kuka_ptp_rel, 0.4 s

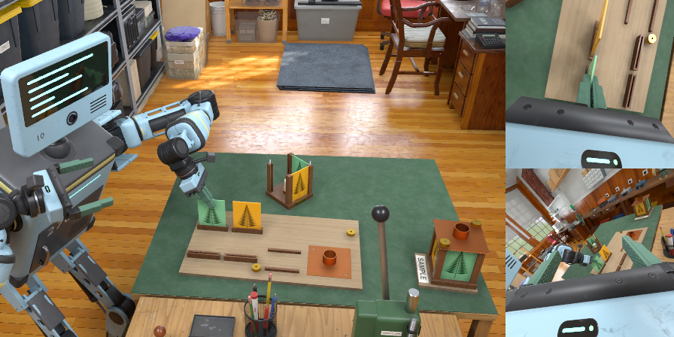R joints 96 50 -13 134 -88 60 42, 405 -139 415, 48 87 -7, 81 -47 -35, 110. L joints 133 56 -94 137 -110 92 100, 455 239 113, 49 13 -86, 32 -95 4, 2. Torso joints 372. Base. Camera 1130 -783 1028, -39 75 -54, 89 45 -2

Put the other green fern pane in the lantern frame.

R: PTP_REL {A1 0.13, A2 -0.01, A3 0.01, A4 -0.04, A5 0.05, A6 0.05, A7 0.03}
L: PTP_REL {A1 6.37, A2 -0.77, A3 5.60, A4 -3.32, A5 9.96, A6 4.16, A7 -3.80}
L: GRIP(0.1)
